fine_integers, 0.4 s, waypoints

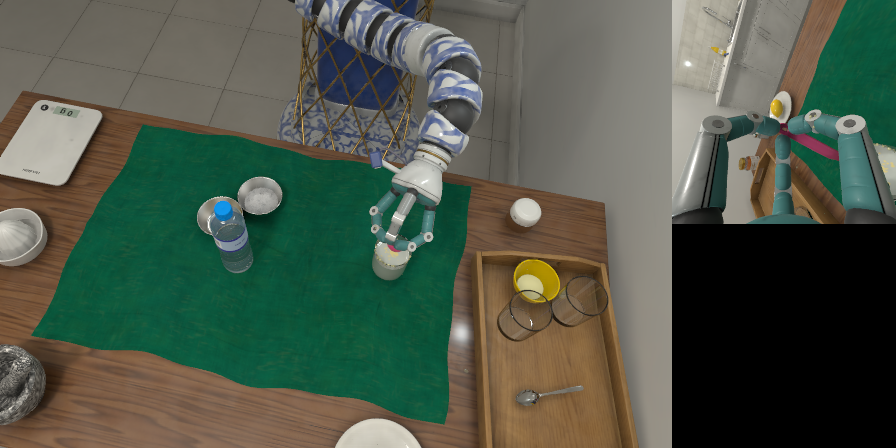R 888 179 225, 87 -26 -42, -40 13 -91, 12, tips 0 -14 132, 13 6 133, -13 6 133. Camera 1280 133 986, -47 -6 -88, -20 98 5
88795,17875,22461,-13120,17833,-11226,1224,0,-1371,13192,1290,634,13281,-1291,611,13306

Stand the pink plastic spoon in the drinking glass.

88135,18194,18422,-13506,18070,-10886,0,0,-1139,13050,745,398,12968,-733,377,12980
